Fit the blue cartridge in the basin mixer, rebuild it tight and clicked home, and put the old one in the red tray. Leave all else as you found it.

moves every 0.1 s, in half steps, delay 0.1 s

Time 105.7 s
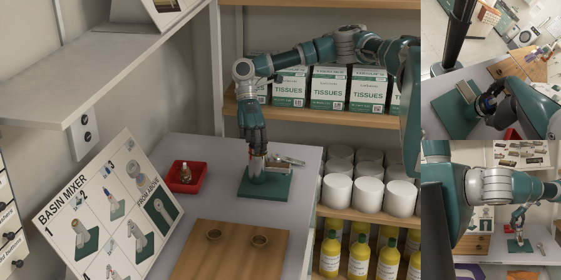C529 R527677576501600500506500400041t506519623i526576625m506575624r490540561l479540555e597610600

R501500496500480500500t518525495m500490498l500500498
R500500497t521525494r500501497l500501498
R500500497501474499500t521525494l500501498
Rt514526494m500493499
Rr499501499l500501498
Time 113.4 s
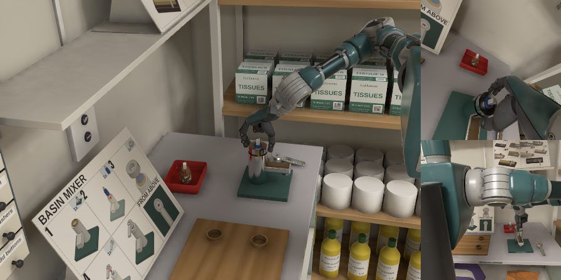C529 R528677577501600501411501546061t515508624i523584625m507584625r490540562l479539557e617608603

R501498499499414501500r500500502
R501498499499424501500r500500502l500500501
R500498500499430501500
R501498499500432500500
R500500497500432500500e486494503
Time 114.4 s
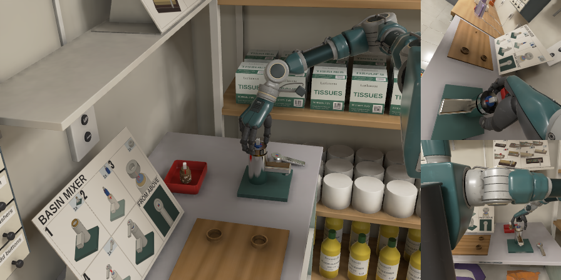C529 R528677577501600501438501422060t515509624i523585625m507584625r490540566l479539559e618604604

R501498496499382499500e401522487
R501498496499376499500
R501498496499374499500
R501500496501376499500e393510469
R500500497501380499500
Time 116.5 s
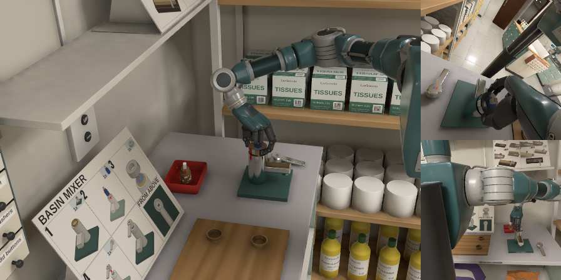C529 R527677576500600500582500442051t515516625i524582626m506582626r490540566l479539559e581610595

R504498499501602501500t502526494i499487498m500487497l501500497
R504500499501618501500i499487498r500500497e585496530
R503500497501622501500t503526494i499486498m500486497r500500497l501501497
R503498497500622503500r500500497
R503498497500620503500t504526494r500500497
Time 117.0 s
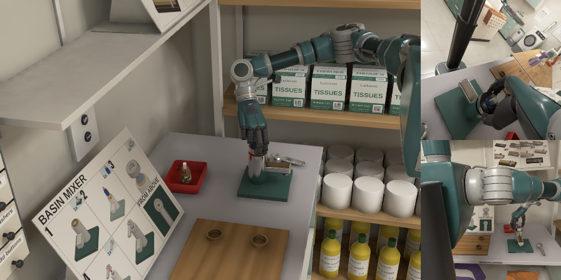C529 R527677576501600501511501401046t514518624i524579625m506579625r490540562l479539556e598609601

R503498497500616503500r500500497l500500498
R503498497500610503500
R503498497500598503500
R501498496500586503500r500501498l500501498
R501498496501574501500
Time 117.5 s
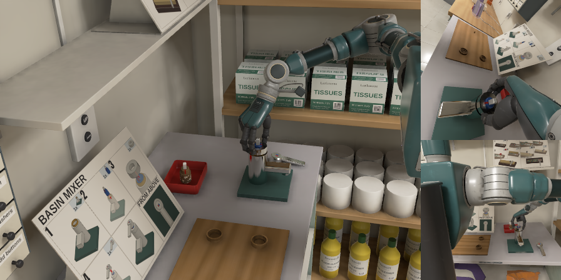C529 R527677576501600501424501435045t514518624i524578625m506578625r491540559l479540553e620605603

R500498494501566501500
R500498494501564501500r499501499l500501499
R500498494500564503500
R500498494500568503500e496498501
R500498494500574500500m499488497r500502499
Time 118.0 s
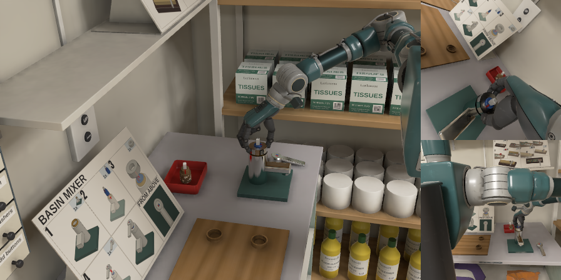C529 R528677576501600501401501488045t515518625i524578625m506578625r490541557l478541551e625604603

R499498496500588500500
R499498496500602503500
R499498496500614503500
R499498496501620501500
R499498496503622500500t505527493
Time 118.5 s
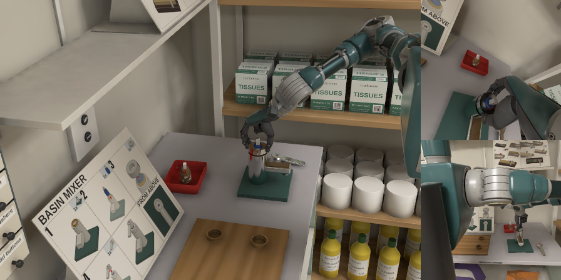C529 R528678576500600499421500562045t514518624i524578625m506578626r490543556l478542551e615608603

R499498496503620500500
R499498496501604499500
R499498496501584499500e435528475
R500498497501552499500
hold
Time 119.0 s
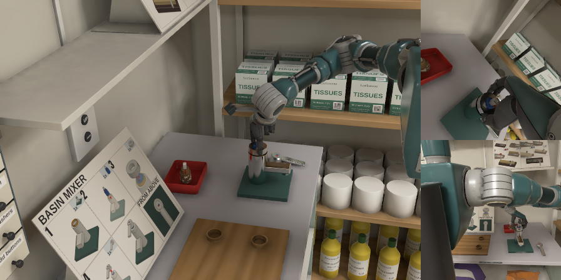C529 R527678576500600500502500600045t513518624i524578626m506578626r490543556l478542551e593618598

hold
R501498499500500500500
hold
Rt506526493m500487496
hold
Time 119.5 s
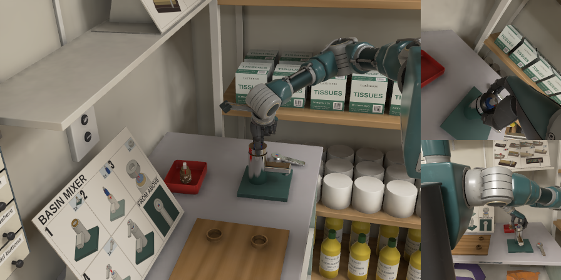C529 R527677576499600500512500599045t514518624i524578626m506578626r490543556l478542551e591619597

Rt506525494m500488497
R500498497t502512498i499494499m500494499
R499498496501502499500t499500500i500501500m500501500
Rt499499500
R499498496500502497500t500499500i500502500m500502500
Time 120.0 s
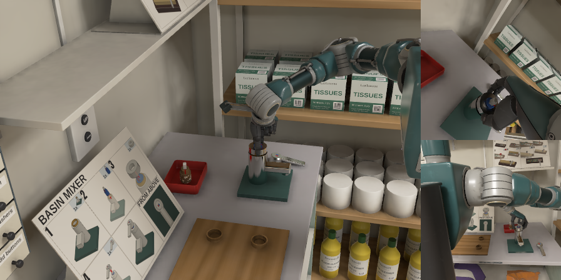C529 R527677576499600500512500599047t514516624i523579625m506578626r490543556l478542551e591619597

R501498496500486497500t501499500i500502500m500502500
R501498496501460499500t501497500i500503500m500503500
R503500497500428500500t501493500i500507500m500507500r500499502l500499501
R503498500500400500500i500504500m501505500r500498506l500498505
R504498499500384500500t501496500i500501500m501502500r500499505l500499504
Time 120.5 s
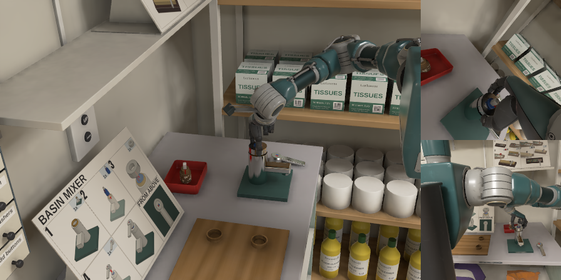C529 R527677576500600501488499599056t514513624i524583626m506583626r490543556l478541551e595617599

R504498499501376499500m501499500r500499503l501499506
R503500497501380499500r500498504
R501498499500388500500l501499504
R501498499499400501500r500499503l500500502
R501498499499412501500r500500502
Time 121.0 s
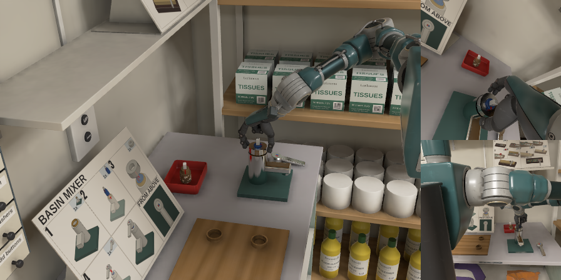C529 R527678576501600501410501544061t515509624i524585626m507585626r490539564l479539558e619608603

R501498499500422500500l500500501
R501498499499426499500r500501501
R501500499499430499500r500501501
R500498500499430501500e490494502
R501500499499430501500
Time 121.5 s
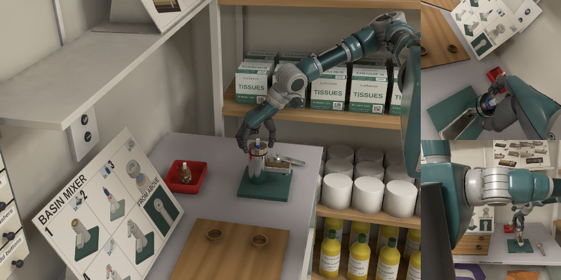C529 R527678576501600501403502476061t515509624i524584626m507585626r490540566l479539560e625604603

R501498499500426500500
R503500494499416499500
R500498494499406499500
R500498494499394499500e424518495
R501500496500384500500
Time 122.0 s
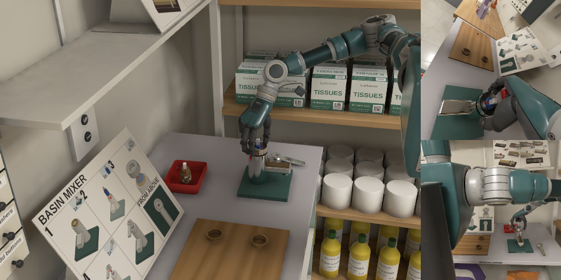C529 R527678576501600501440501420061t515509624i524584626m507585626r490540566l479539560e616606603

R500498497500378500500
R500500497500376497500
R503498497500376497500e395510470
R503500497501376499500
R501498499501390499500
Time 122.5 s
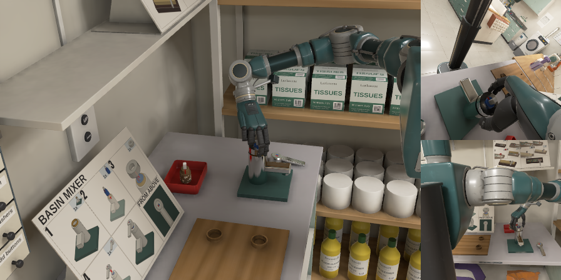C529 R527678576500600500537500407061t515509624i524584626m507585626r490540566l479539560e592611599

R501498499503412497500
R503498500503444497500
R503500500504474499500
R501500499503492500500
hold
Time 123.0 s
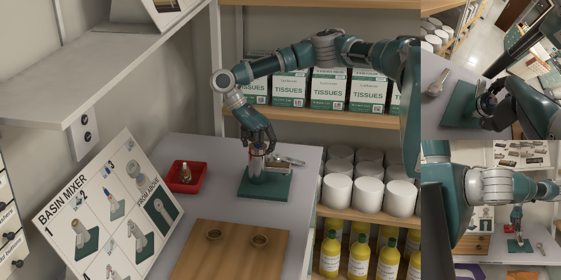C529 R527677576500600500586500448061t515509624i524584626m507585626r490540566l479539560e580611594

hold
R503498497500502500500t500504500i500497500m500496500
R504498499t500506500i500496500m500495500
R504498499500504500500i500496500m500495500
Rt500505500i500495500m500494500
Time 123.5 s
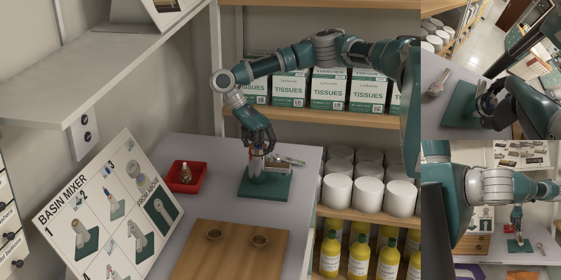C529 R527677576500600500586500449054t515513624i524582626m507581626r490540566l479539560e580611594

R501500499500504500500t500504500i500495500m500499500
R501500499500506500500t500499500i500498500
R501500499500522500500t501509499i500496499m500495498r500500499l500500499e507496504
R501500496501544501500t501518497i499491499m499489497r500500497l500500497
R501498499501576501500t502526495i499488498m499486496l501500497
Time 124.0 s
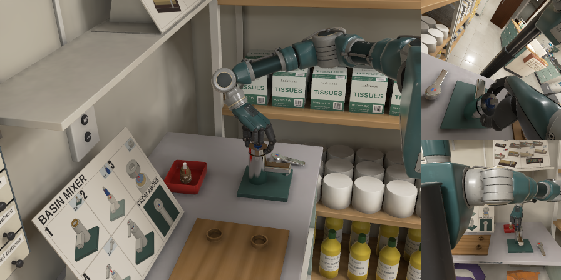C529 R527677577501600500580500439049t515515624i524579625m507580625r490540566l479539559e581611595

R503498497501602501500i498488498r500500497
R503498497501618501500t502525494i498486497m500486497r500500497l501501497e585494530
R501500496500622503500
R500500497500622503500t502525494i498486498r500500497
R501500499500620503500r500500497l500500498
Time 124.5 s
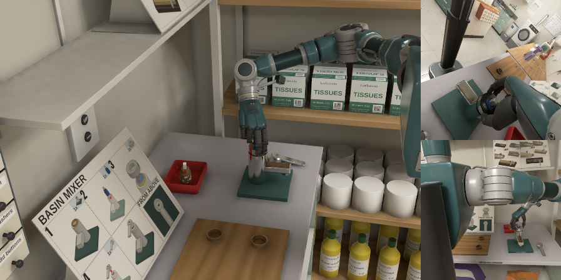C529 R528677576501600500501500400045t515517624i524577625m506577625r490540561l479540555e598610601

R501498499503616503500e596472513
R500498500503612503500r500501497l500500498
R500500500503600503500
R500500500501586501500
R500498500501574501500r499501499l500501499
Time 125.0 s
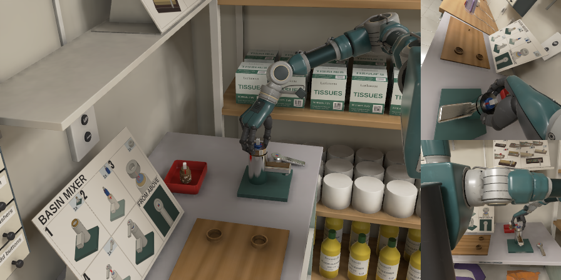C529 R528677576501600500420501441045t516517624i524577625m506577625r491541557l479540552e620605604

R500498500501566501500
R501498499501564501500
R501498499503564500500t500526494m500488497r500501499l500501499
R501498499501568499500
R500498497501574499500
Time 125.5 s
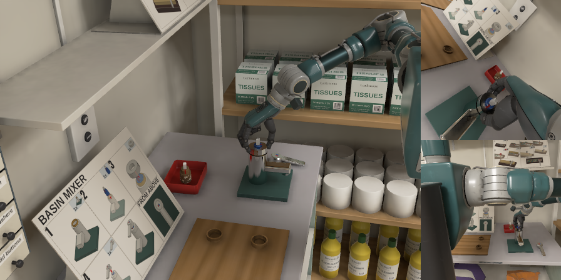C529 R528678576500600500400500494045t516517624i524577625m506577625r490542556l478542551e625603603

R500498497500588500500
R499498499501602501500
R499498499501614501500
R499498499500618500500e404538490
R500498497500622500500
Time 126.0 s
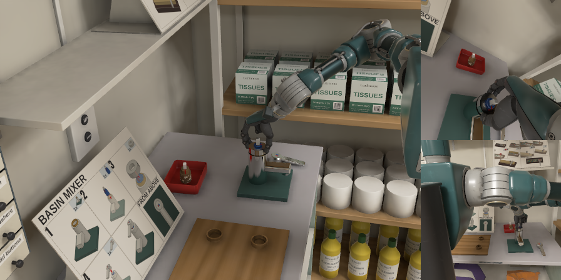C529 R527678576500600500428500570045t516517624i524577625m506577625r490542556l478542551e615609603

R501498499500620500500
R503498497500606497500e412536473
R503498497500582497500
R503498497500550497500
hold
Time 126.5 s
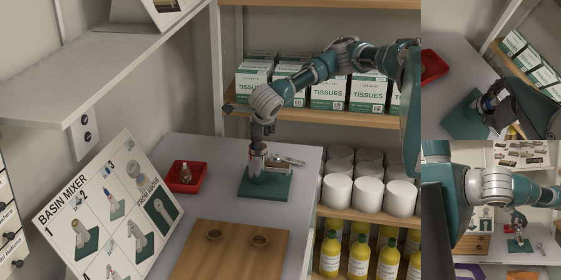C529 R527678576500600501507499600045t514517624i524576625m506577625r490542556l478542551e593618598

hold
R503500497500502500500t501523495i499490498m500490498r500501500
Rt500510499i499496500m500496500
R503498497499502499500t500499500i500501500m500501500r500499500
R503498497499498499500r500499500
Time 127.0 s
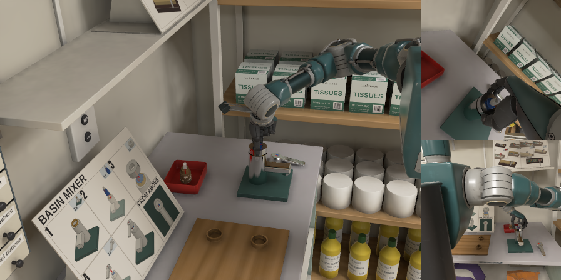C529 R527678576500600501513499599046t514516624i524577626m506577625r490543556l478542551e591620596

R503500497500476500500t500499500i500502500m500502500
R501500496500448500500t500498500i500502500m500502500
R503498497500416500500t499496500i500504500m500505500
R501498499500392500500t499493500i499507500m500508500r500500503l500499501e591456530
R501498499500378500500t500495500i499505500m500506500r500499504l501498505
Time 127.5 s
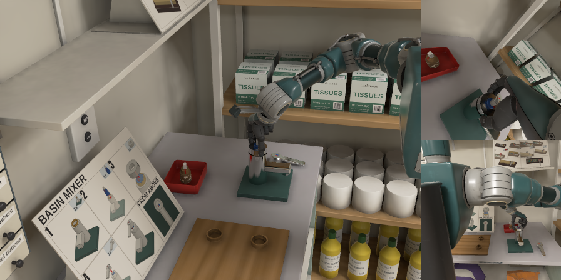C529 R527678576501600501472500596055t515512625i524581626m506582625r490542556l478542551e597617599

R501496499500378500500t500498500i500502500m500501500r500498508l500498504
R503498497500384500500t501501500r500499506l501498504
R503498497499392501500l500499505
R501498496499404501500r500500502
R500498500499416501500r500500502
